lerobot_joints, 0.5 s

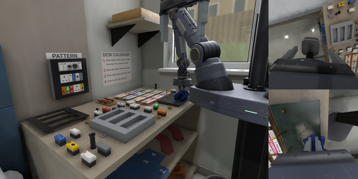R joints 108 22 -4 141 99 9 -48, -23 -400 824, 0 0 -100, -31 95 0, 11. L joints -42 36 -5 73 -13 84 41, 444 -34 1147, 0 0 -100, 0 -100 0, 110. Torso joints 551. Base. Camera 777 249 1093, -53 -82 -21, -84 54 -3
{"right_j1.pos": 108.1, "right_j2.pos": 22.0, "right_j3.pos": -4.3, "right_j4.pos": 140.6, "right_j5.pos": 99.1, "right_j6.pos": 9.0, "right_j7.pos": -47.9, "right_grip.pos": 10, "left_j1.pos": -42.4, "left_j2.pos": 36.3, "left_j3.pos": -5.3, "left_j4.pos": 72.7, "left_j5.pos": -12.7, "left_j6.pos": 83.9, "left_j7.pos": 40.5, "left_grip.pos": 100, "t1.pos": 551.1, "forward.pos": 0.0, "left.pos": 0.0, "turn_left.pos": 0.0}

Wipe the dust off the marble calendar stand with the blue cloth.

{"right_j1.pos": 85.5, "right_j2.pos": 22.1, "right_j3.pos": -14.4, "right_j4.pos": 144.9, "right_j5.pos": 128.2, "right_j6.pos": 10.5, "right_j7.pos": -63.6, "right_grip.pos": 6, "left_j1.pos": -42.4, "left_j2.pos": 36.3, "left_j3.pos": -5.3, "left_j4.pos": 72.7, "left_j5.pos": -12.7, "left_j6.pos": 83.9, "left_j7.pos": 40.6, "left_grip.pos": 100, "t1.pos": 550.9, "forward.pos": 0.0, "left.pos": -0.1, "turn_left.pos": 0.0}
